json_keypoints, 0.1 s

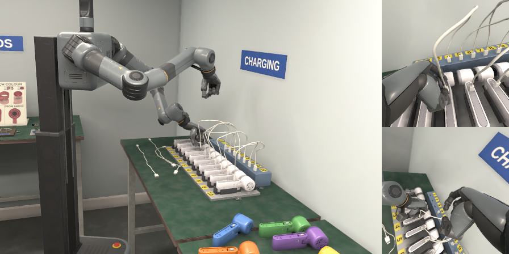R 608 5 341, -9 1 -100, 49 87 -3, 6, tips 17 31 108, 25 62 109, 6 44 75, -13 41 66. L 589 84 82, 24 -34 -91, -81 -59 1, 0, tips 17 -35 107, 24 -52 109, 6 -45 64, -13 -42 57. Base. Camera 601 -1619 627, -4 97 -25, 100 5 5
{"right": {"points": [618.5, 3.3, 460.8, 601.9, -6.3, 341.6, 614.7, 16.2, 340.9], "thumb": [17.4, 30.8, 107.8], "index": [25.4, 62.4, 109.0], "middle": [5.6, 43.9, 75.0], "ring": [-13.1, 40.5, 66.3]}, "left": {"points": [560.3, 125.3, 191.5, 580.7, 78.5, 82.4, 596.8, 90.3, 82.2], "thumb": [16.5, -34.8, 107.5], "index": [24.3, -51.7, 109.1], "middle": [5.6, -45.1, 63.7], "ring": [-13.5, -42.1, 56.6]}, "base": [0.0, 0.0, 0.000]}

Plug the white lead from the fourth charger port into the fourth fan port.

{"right": {"points": [618.4, 3.4, 460.8, 601.7, -6.3, 341.6, 614.7, 16.6, 340.9], "thumb": [17.3, 30.5, 107.2], "index": [25.8, 62.5, 108.4], "middle": [5.6, 44.2, 75.4], "ring": [-13.5, 40.5, 66.4]}, "left": {"points": [560.5, 124.3, 188.3, 580.8, 77.5, 79.3, 597.0, 89.3, 79.0], "thumb": [19.8, -48.3, 100.8], "index": [23.4, -39.0, 100.6], "middle": [5.6, -45.1, 63.6], "ring": [-13.2, -41.3, 57.0]}}
